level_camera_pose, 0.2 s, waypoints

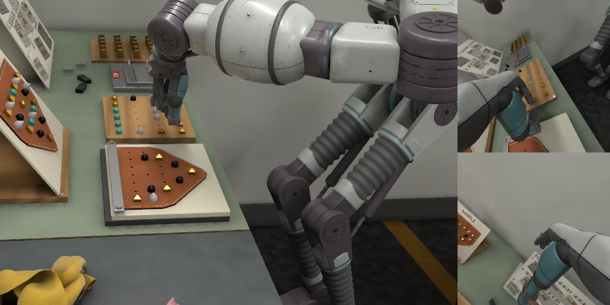R -387 156 1515, 0 100 0, -91 0 -41, 119, tips 21 -14 152, 30 130 154, 6 130 155. L -83 516 1247, 1 100 -5, 31 -5 -95, 7, tips 24 -39 133, 26 -78 135, 9 -54 93. Camera 1357, 3 42 91, 100 -8 0
R403539629500600500409500459119t500500500i500500500m500500500 L479629562501600495531495405007t500500500i500500500m500500500

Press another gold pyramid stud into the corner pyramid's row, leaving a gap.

L481629576501600495531495405007i501500500m500500499
